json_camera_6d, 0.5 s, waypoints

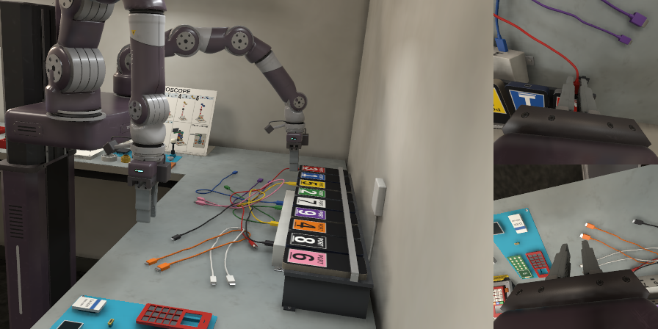R -212 104 1018, -8 96 26, 15 -25 96, 25. L 160 8 1634, 0 97 25, 15 -25 96, 12. Base. Camera 523, 8 -96 -26
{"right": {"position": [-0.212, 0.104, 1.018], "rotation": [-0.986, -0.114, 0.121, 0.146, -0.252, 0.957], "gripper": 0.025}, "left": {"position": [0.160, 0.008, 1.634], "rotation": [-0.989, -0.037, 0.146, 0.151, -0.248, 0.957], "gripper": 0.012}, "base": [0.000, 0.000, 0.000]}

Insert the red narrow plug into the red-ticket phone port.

{"right": {"position": [-0.212, 0.104, 1.018], "rotation": [-0.986, -0.115, 0.120, 0.146, -0.252, 0.957], "gripper": 0.025}, "left": {"position": [0.165, 0.008, 1.634], "rotation": [-0.988, -0.026, 0.149, 0.151, -0.249, 0.957], "gripper": 0.000}, "base": [0.000, 0.000, 0.000]}
